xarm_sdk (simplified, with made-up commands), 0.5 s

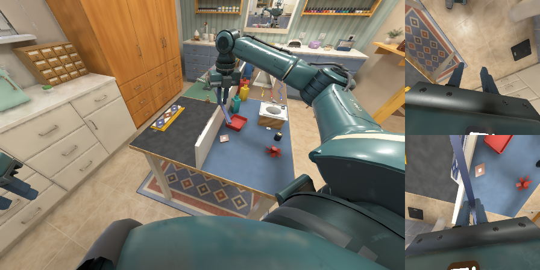R 504 -353 1118, 0 -1 -100, -36 -93 1, 14. L 419 278 1082, 0 0 -100, 7 100 0, 39. Base. Camera 101 -40 1406, 63 -35 -69, -48 -88 0
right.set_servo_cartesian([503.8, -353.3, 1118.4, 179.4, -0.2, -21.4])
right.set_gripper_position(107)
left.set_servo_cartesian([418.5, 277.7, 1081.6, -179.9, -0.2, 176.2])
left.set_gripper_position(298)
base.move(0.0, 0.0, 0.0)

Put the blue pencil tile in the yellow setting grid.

right.set_servo_cartesian([503.9, -353.2, 1118.6, 179.4, -0.2, -21.4])
right.set_gripper_position(0)
left.set_servo_cartesian([418.3, 277.5, 1081.6, -179.9, -0.2, 176.2])
base.move(88.4, 84.0, -5.6)
